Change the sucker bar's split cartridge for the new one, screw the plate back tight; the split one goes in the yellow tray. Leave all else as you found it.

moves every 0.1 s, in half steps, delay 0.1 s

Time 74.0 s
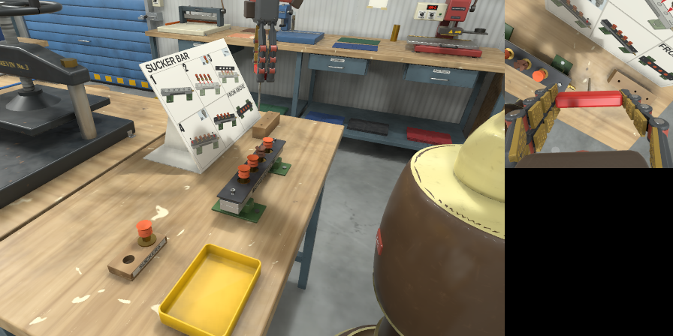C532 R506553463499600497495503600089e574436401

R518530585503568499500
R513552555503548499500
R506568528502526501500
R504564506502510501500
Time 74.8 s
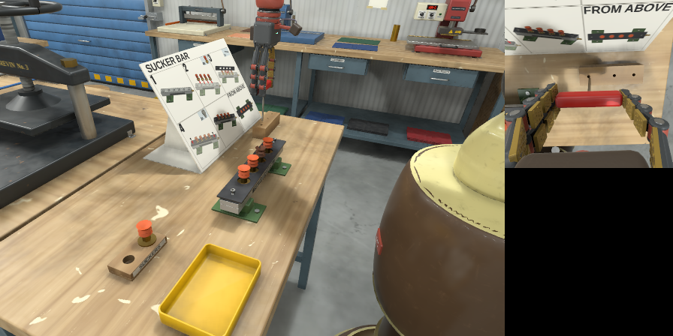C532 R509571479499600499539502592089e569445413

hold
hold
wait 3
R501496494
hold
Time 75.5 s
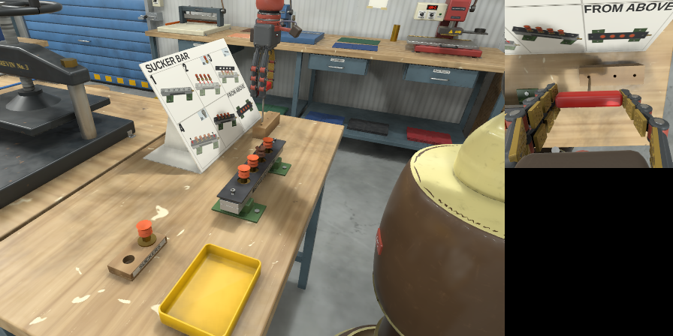C532 R509571479499600499539502592089e569445413

hold
hold
R499500497
R497506496
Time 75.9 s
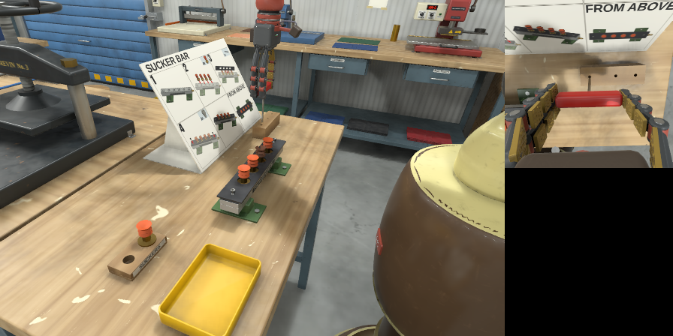C532 R509571478499600499539502592089e568445413

R499508497
R501506498
R501502498
R502502496
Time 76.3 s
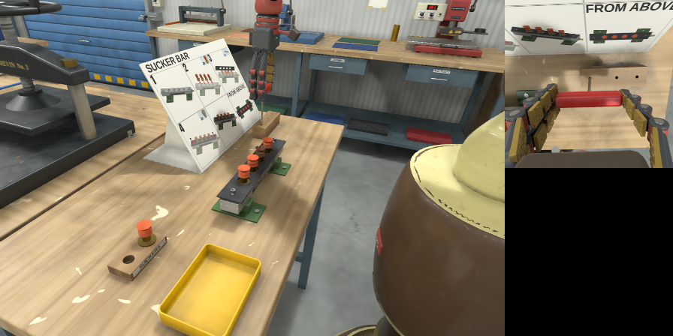C532 R508573478499600498539502592089e568446413

R502504496
R502504496
hold
hold
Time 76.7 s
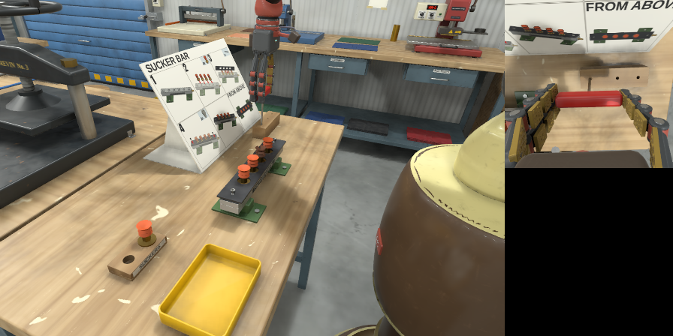C532 R508575478499600499539502592089e567447414

hold
R504508497
R502518496
R501526498
R501522498
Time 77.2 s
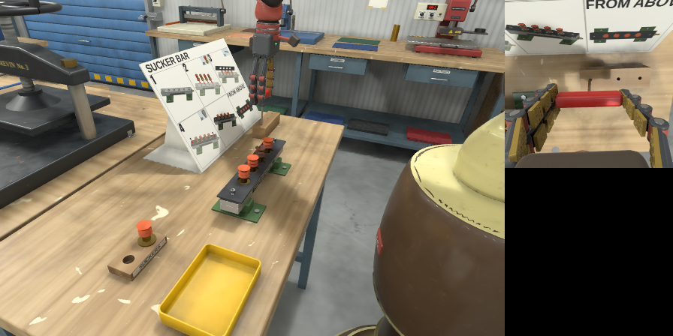C532 R508578478499600499539502592089e566448415

R501520498
R502518496500500500515
R502510496
hold
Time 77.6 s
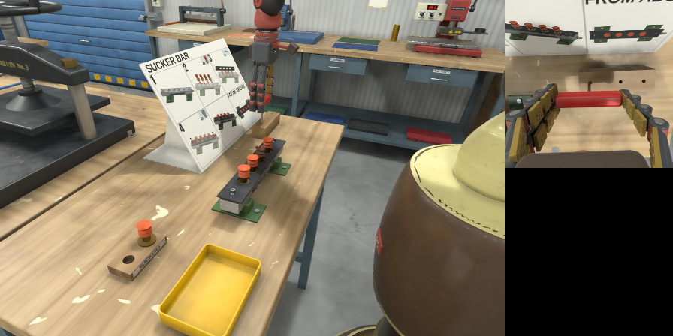C532 R508582478499600498539502592089e565450416

hold
hold
hold
hold
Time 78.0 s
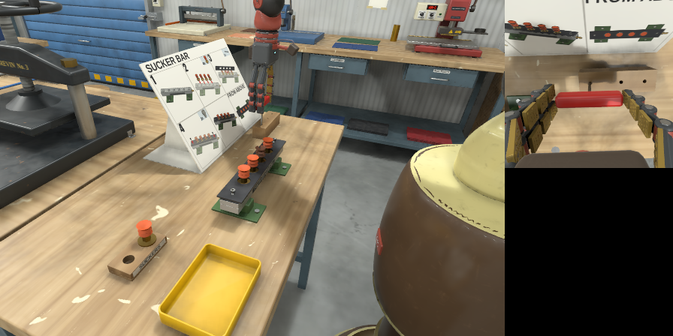C532 R508583478499600498539502592104e565450416

hold
hold
hold
R503472499
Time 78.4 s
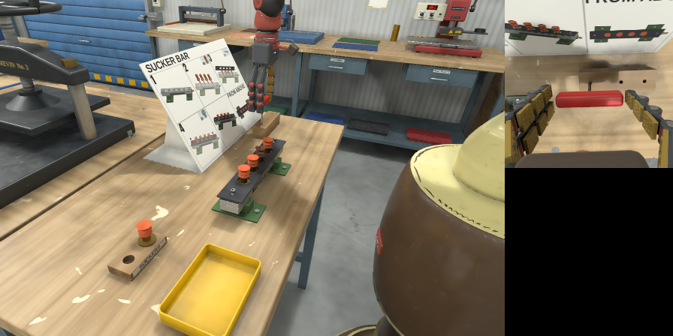C532 R508583478499600498539502592104e565450416

R502446496502502501466
R500428487502514501500
R499434466500528500500
R495456433500548500500
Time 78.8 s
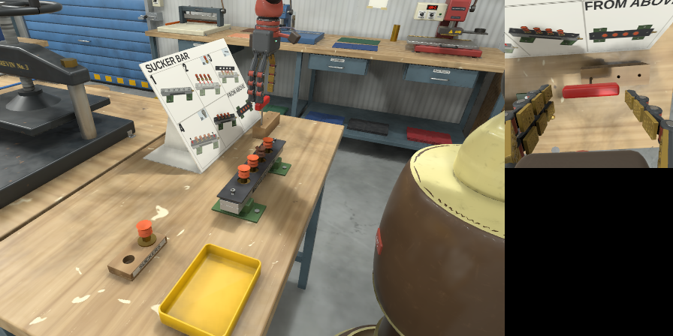C532 R508571476498600499547501588104e569444411

R493478401498564499500
R492494382498572499500
R490494381498574499500
R491496379498574499500
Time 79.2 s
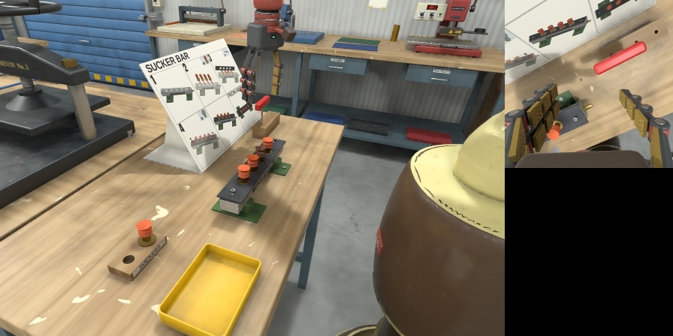C532 R506569454499600501583501556081e571438398

R490496381497572501500
R491496379497572501500
R491498379497572501500
R491498379496572500500
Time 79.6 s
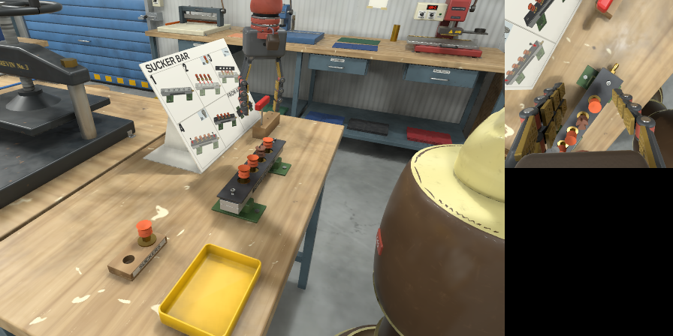C532 R505569431499600501600501509070e574434387

R491504384496570500500
R492524400497562501500
R494550421497548501500
R498572454496530500500
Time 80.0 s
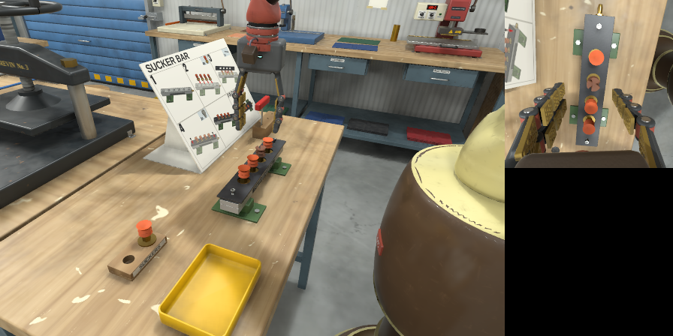C532 R503574410500600501594501466070e574434379

R500580482
R501574498
R504560502499500502500
R504536500
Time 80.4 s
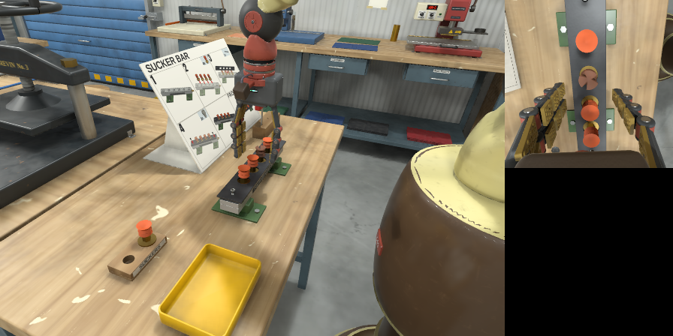C532 R502589408501600500592499461070e565440382

R504516500
R502502501
hold
hold
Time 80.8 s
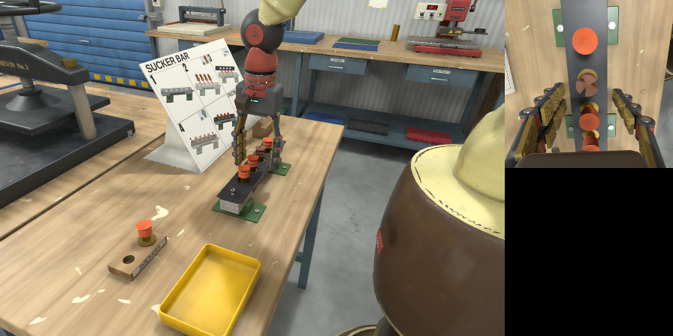C532 R503592408500600500592500461070e564441383

hold
hold
hold
R504498502
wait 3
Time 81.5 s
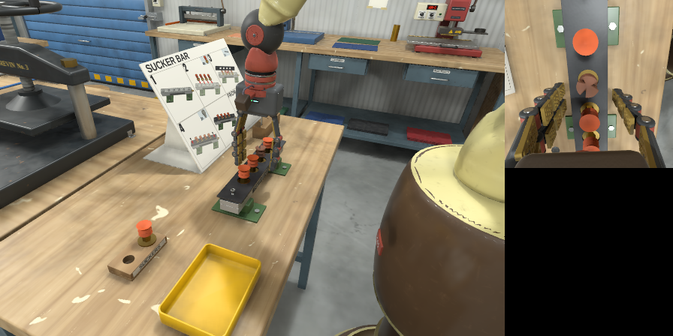C532 R503592408500600500592500461070e564441383

hold
R504498502500500500472
hold
hold
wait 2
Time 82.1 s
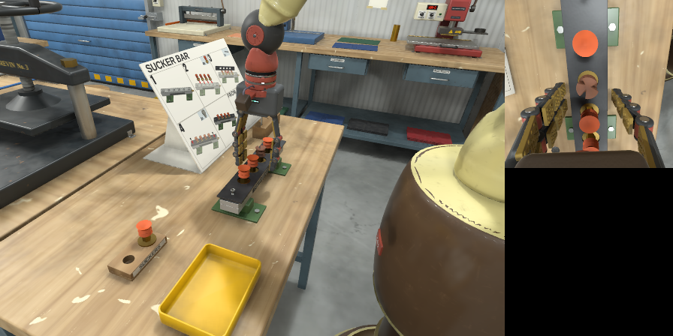C532 R503592408500600500592500461061e564441383

hold
hold
hold
hold
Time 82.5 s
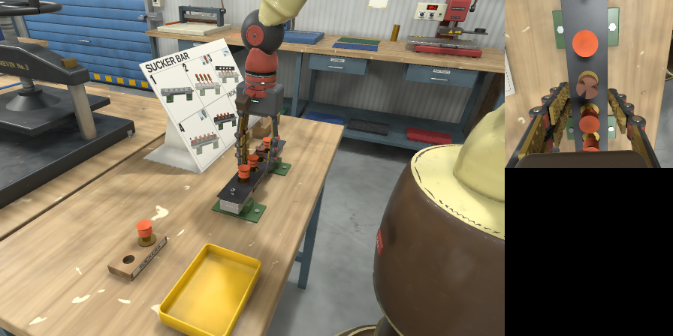C532 R503592408500600500592500461055e564441383

hold
R502494501
R502486501
R502476501
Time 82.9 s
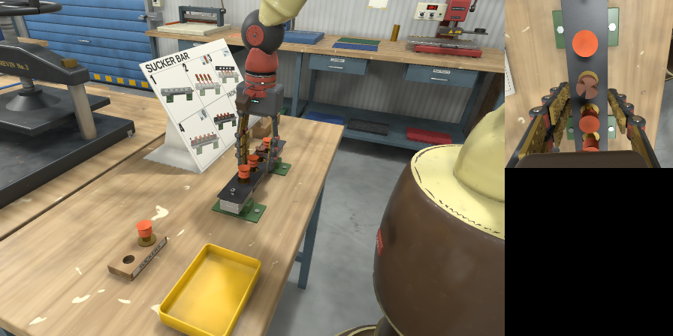C532 R503592408500600500592500461055e564441383

R503468499
R503466499
R502466501
R502468501
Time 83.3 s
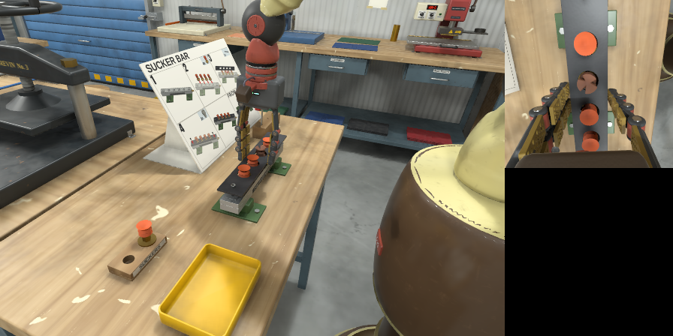C532 R503586408500600500592500461055e568438382

R500468500
R502472501
R502480501
hold
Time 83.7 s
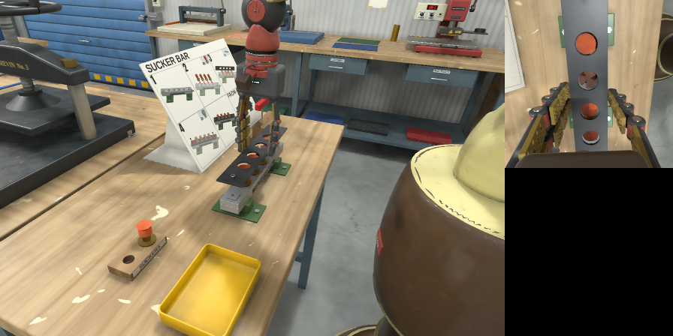C532 R503581408500600500592500461055e570436381

hold
hold
R480484508
R457474519
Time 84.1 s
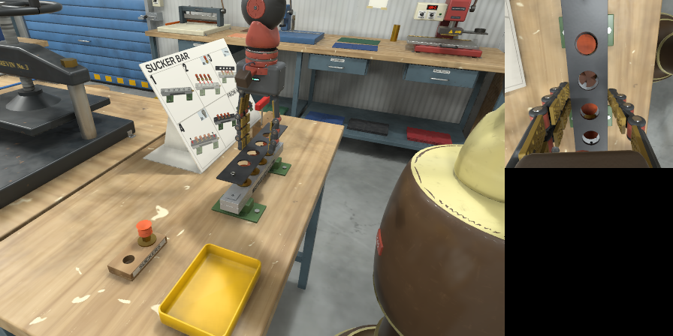C532 R503581408500600500592500461055e570436381

R430478532
R418498540
R423524538
R441548529
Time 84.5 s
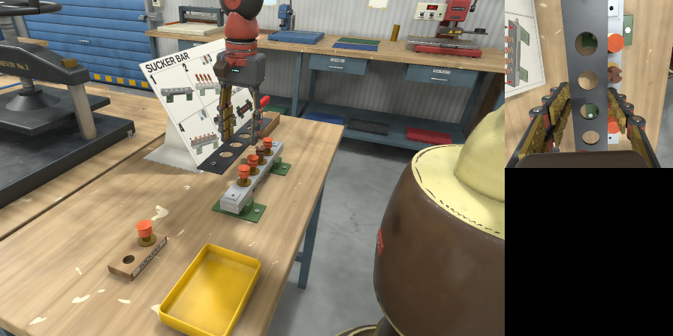C532 R488579415501600500592499461055e559442386

R471566514
R488572505
R503576499
R503574499
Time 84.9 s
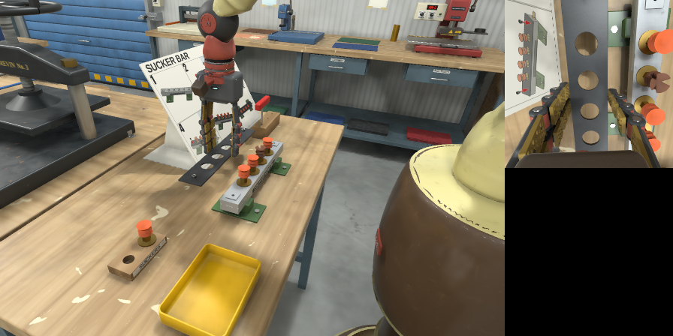C532 R482593418501600500592499461055e549450390

R503564499
R503550499
R503528499
R503512499502500501515
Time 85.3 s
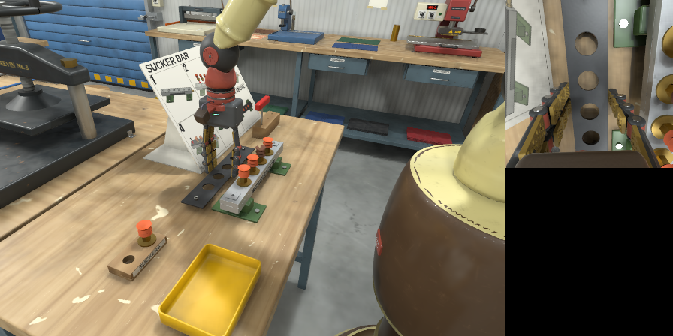C532 R482606418500600500592500461055e544456392

R503500499500500500513
hold
hold
hold
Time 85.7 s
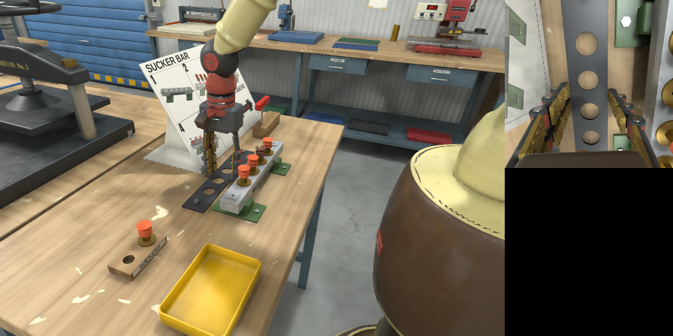C532 R482606418500600500592499461056e544457392

hold
hold
hold
hold
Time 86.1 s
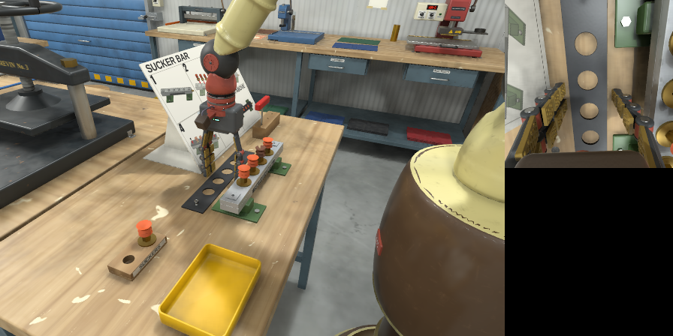C532 R482607418500600500592500461068e544457392

hold
R503472499
R503446499
R502416501
R504404500
R504396500
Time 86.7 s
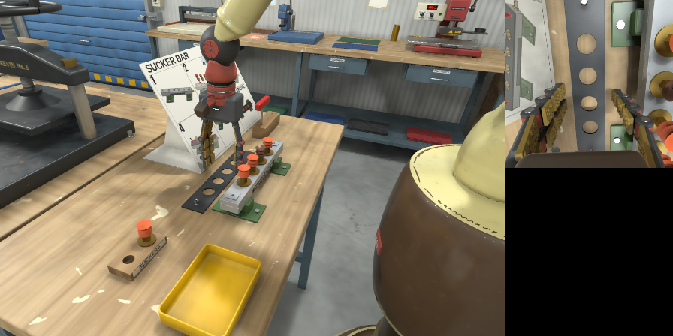C532 R482595418500600500592500461068e551449389

R513400497500500500476
R538416494
R567438491
R591472487
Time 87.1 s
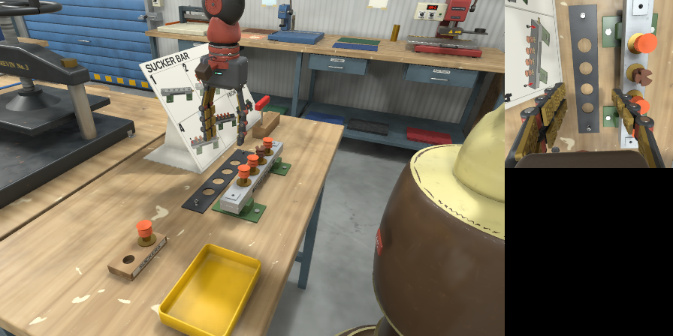C532 R487577417499600500592501461066e563439384

R597502485
R580538488
R551556492
R524558496
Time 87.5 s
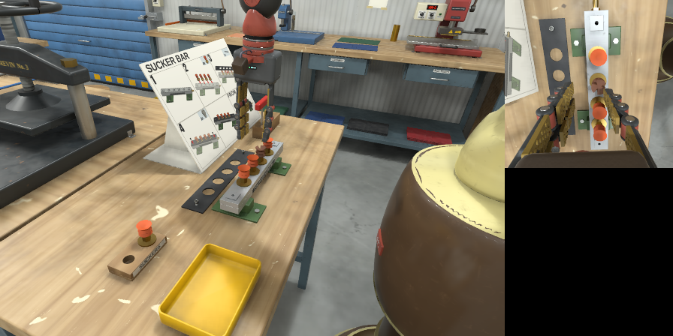C532 R504580414499600500592501461044e570437383

R510544498
R504526500
R504510500
R504500500
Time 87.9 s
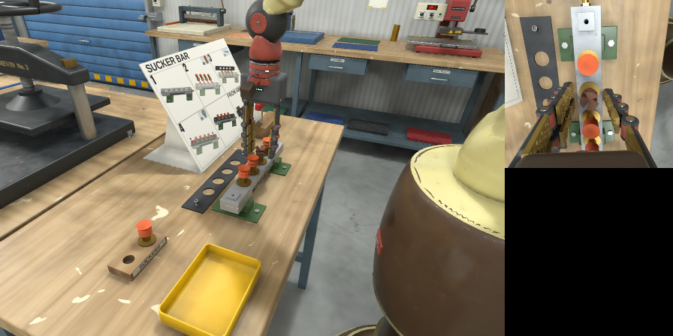C532 R505589414500600500592500461044e567439385

hold
hold
hold
R500498500
